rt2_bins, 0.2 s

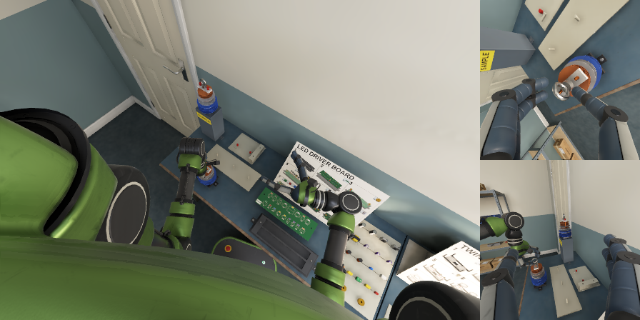R 418 -12 397, 53 85 0, 85 -53 0, 126, tips 0 -75 146, 12 74 147, -12 74 147. L 425 320 192, 46 20 -86, -79 -34 -50, 36, tips 0 27 146, 12 -26 146, -12 -26 147. Camera 93 22 1025, 43 15 -89, 33 -94 0

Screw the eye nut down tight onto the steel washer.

0 128 128 128 128 128 128 0 128 128 128 128 128 128 128 128 128 128 128 126 128 128 128 183 128 128 128 128 128 128 128 128 128
